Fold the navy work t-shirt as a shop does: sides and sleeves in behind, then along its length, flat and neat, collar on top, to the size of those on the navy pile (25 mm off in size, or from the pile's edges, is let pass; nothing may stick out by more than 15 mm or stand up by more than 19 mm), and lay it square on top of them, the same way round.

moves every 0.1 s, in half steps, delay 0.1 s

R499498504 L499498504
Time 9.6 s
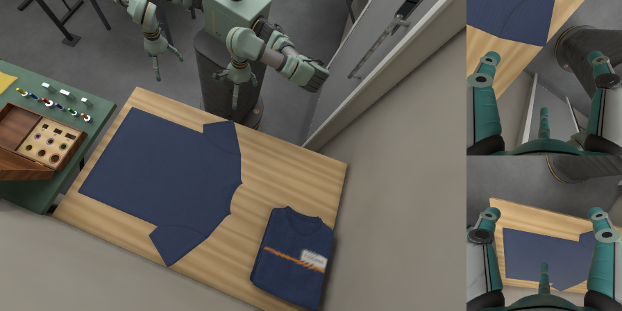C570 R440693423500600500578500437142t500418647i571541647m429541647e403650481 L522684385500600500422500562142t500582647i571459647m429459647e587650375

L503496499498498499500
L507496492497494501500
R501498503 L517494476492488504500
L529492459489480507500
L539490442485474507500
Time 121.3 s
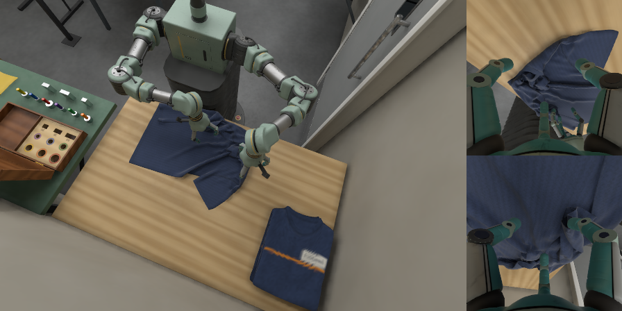C570 R485731358516599493559496580085t500450647i543525647m456525647e410671387 L535707311499600500448500414109t500563647i554469647m446469647e581664363

R496468505
hold
hold
hold
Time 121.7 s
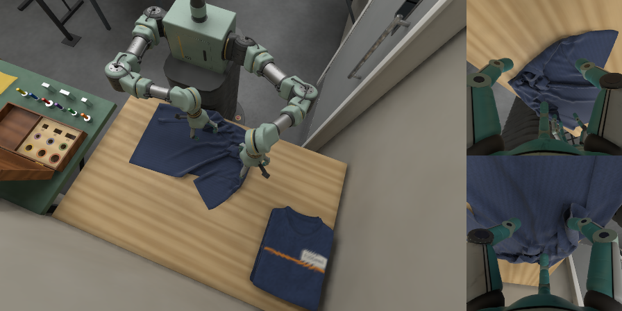C570 R484728358516599494559496580085t500450647i543525647m456525647e410669388 L535707311499600500448500414109t500563647i554469647m446469647e581664363

L499496504
L498496506t500499500i499500500m501500500
L496498511
R497498503 L495502521t500496500i496502500m504502500
R492498504 L491508537t500493500i495503500m506504500
R490500505 L485514554501500503500t500486500i485509500m516509500
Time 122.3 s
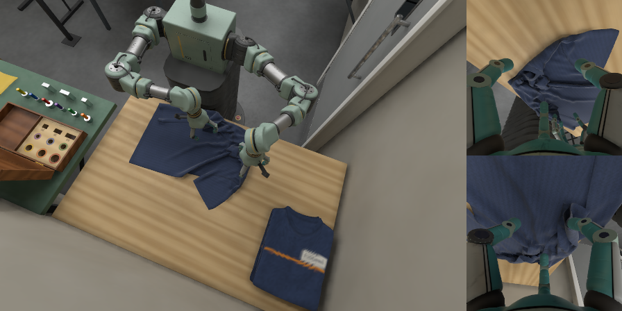C570 R484728358516599494559496580085t500450647i543525647m456525647e409669388 L534708314499600500448500414103t500559647i551470647m449470646e582665364

R487500506 L480520569t500498500i496502500m504503500
R487500508 L477524579502500505500t500496500i496502500m504503500
R485500507 L475528583t500503500i496503499m505503499
R483500507 L475530583502500505500t500492500i484509498m516509498
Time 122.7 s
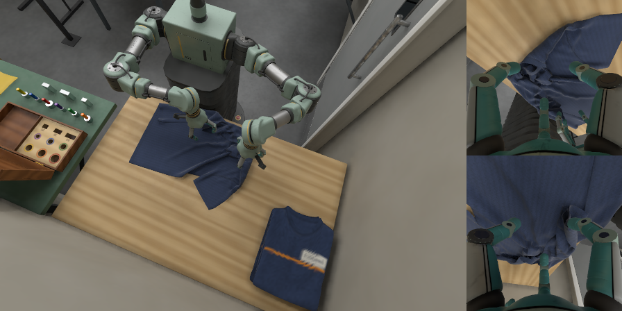C570 R482728359516599493559496580085t500450647i543525647m456525647e407669388 L531712326497600501448499414087t500553647i544474647m457475646e587669366

R483502507 L474532582t500497500i496503500m504502500
R485500507 L474534582502500505500t500489500i496502501m504502501
R485500507 L474538580t500496500i496502500m504502500
R485500505 L475538578502500505500t500489498i484509496m515509496
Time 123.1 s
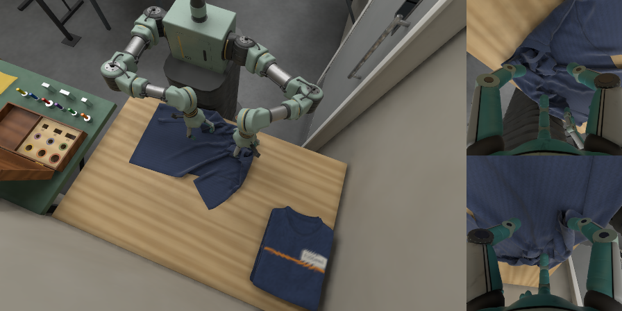C570 R480729360516599494559496580085t500450647i543525647m456525647e405670389 L527719339495600501448499414069t500545647i536479647m465480646e591673369

R483500505 L473538577t500495500i495503500m504502500
R485502505 L470540579502500505500t500491500i497502501m502501501
R485500507 L469542582t500495500i497502500m503502500
R485500507 L469544584502500505500t500488497i485509495m515509495
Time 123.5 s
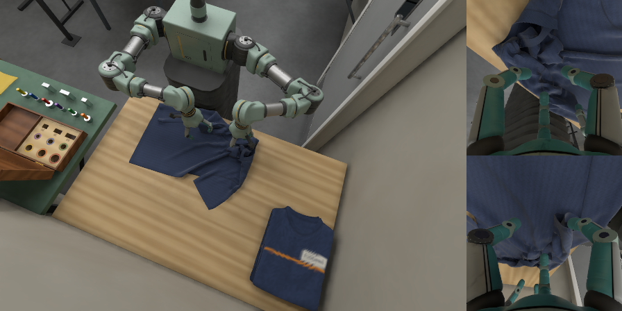C570 R478729360516599494559496580085t500450647i543525647m456525647e402670390 L523725350493600502448498414054t500537646i529483646m471483646e592677370

R485500507 L469546582t500496500i498501500m502501500
R483500507 L471550572502500505500t500497501i501500502m499499502
R485500507 L476556555t500499502i505497503
R485500505 L484562539t500497499i496502499m504502499
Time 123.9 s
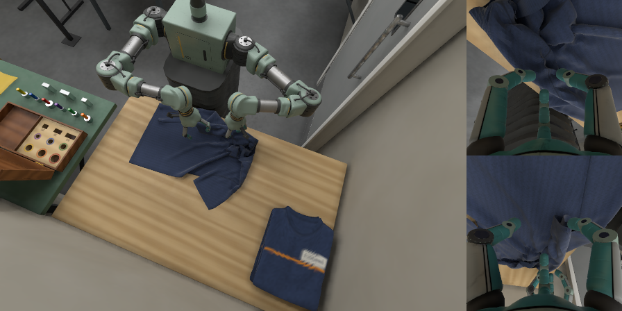C570 R475729361516598493559496580085t500450647i543525647m456525647e400670390 L517735364491600503448498414043t500531646i525486646m475486646e592682369

R485500505 L491566525t500491497i487507495m513508495
R487500506 L495564515t500499500i501499500m499500500
R490500505 L497552508
L498536506
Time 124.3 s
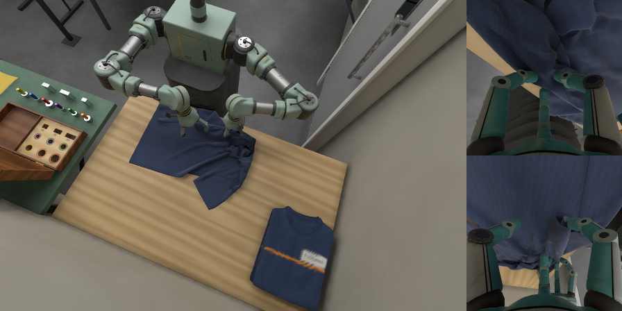C570 R473730361516599493559496580085t500450647i543525647m456525647e398670391 L516744367491599504448498414031t500526645i519489644m481489644e591687369

R495498502 L499518504
hold
hold
Ri501499500 Lt500501501
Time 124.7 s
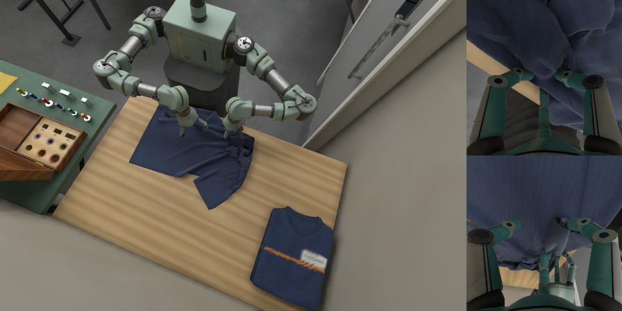C570 R472730361516599494559496580085t500450647i543526647m456525647e398671391 L516748367490599503448498414041t500529647i525486647m475486646e591689369

Li501500501
hold
Li502499501
Lt500501500
L499500502
L499504502
Ri501499499 Lt500501500
R496496505
R492494506
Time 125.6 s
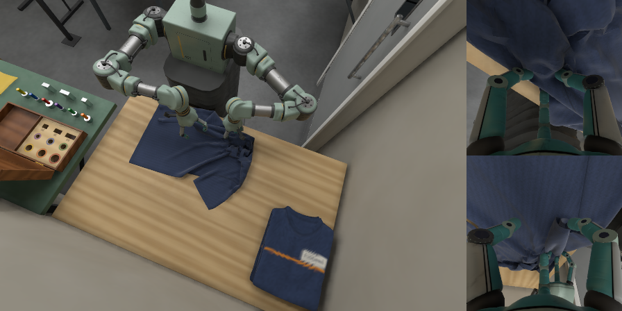C570 R472730361516599493559496580084t500450647i543525646m456525647e397671391 L516748367490599503448498414041t500529646i525486647m475486646e591689369

R487492508i502499500 Lt500502501
R482488509
R480488510
R477486511
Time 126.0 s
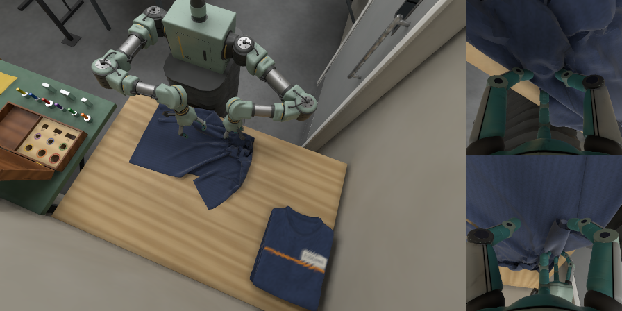C570 R470729362516598493559496580085t500450647i544524646m456525647e395670392 L516748367490599503448498414042t500529647i525486646m475486646e591689369

R477486511i500501500
R477486511
R480488510
R485490507
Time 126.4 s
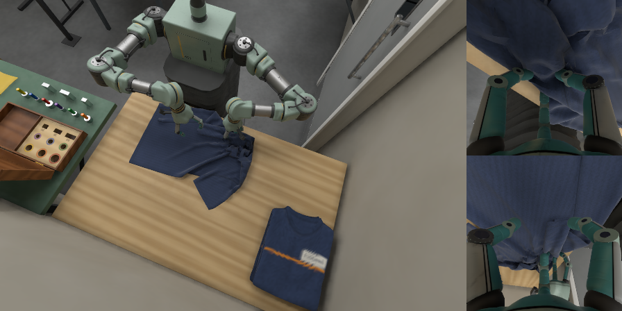C570 R467727364516598493559496580085t500450647i544525646m456525647e392668394 L516748367490599503448498414042t500529647i525486646m475486646e592689369

R490492505
R492494504
Li502499501
hold
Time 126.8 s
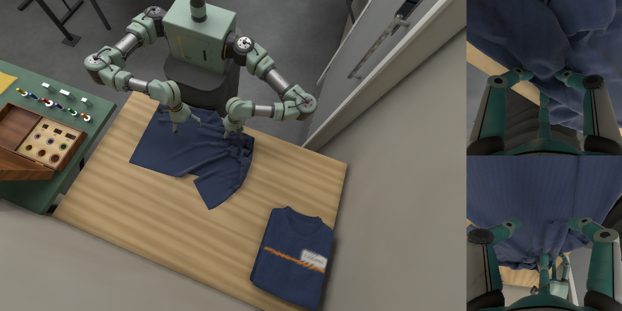C570 R465726364516599493559496580085t500450647i544525646m456525647e390668395 L516748367490599503448498414042t500529647i525486646m475486646e592689369

hold
L499496502i503499501
L499488502t500504500i504498501m498499500
L499474502i505498501
L499460502t500505500i505498500m497498500
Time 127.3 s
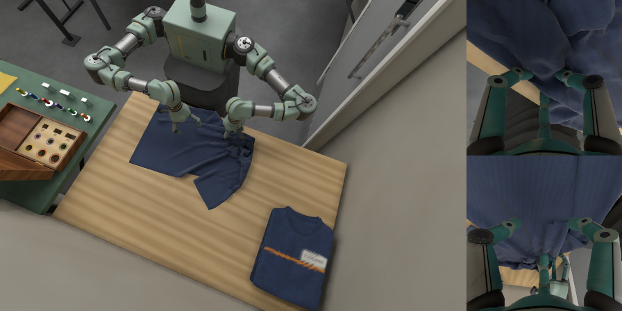C570 R465726364516599494559496580085t500450647i544525646m456525647e390668395 L516747367490599503448498414046t500532647i528484647m474485646e592688369

L501450503t500503500i502499500
L501448503t500501500i500500499
L501456503t500499500
L499468502
